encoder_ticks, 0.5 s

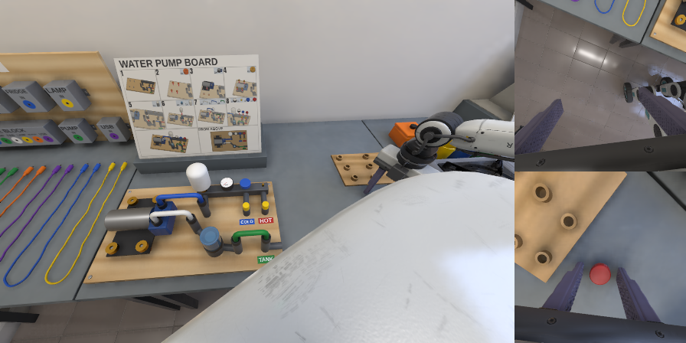R joints 81 121 -104 120 -97 69 89, 186 -538 19, 0 0 -100, -100 0 0, 56. L joints 141 85 -113 112 -75 114 -150, 330 430 270, 0 0 -100, 0 -100 0, 128. Torso joints 395. Base. Head -34 49. Camera 135 -44 511, 54 -37 -76, -56 -83 0
2971,3428,866,3416,943,2835,3066,56,3652,3015,768,3325,1199,3349,339,128,395,0,0,2048,1660,2606

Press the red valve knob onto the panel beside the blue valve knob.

2970,3429,880,3422,948,2846,3070,0,3652,3015,768,3325,1199,3349,338,128,395,0,0,2048,1661,2606
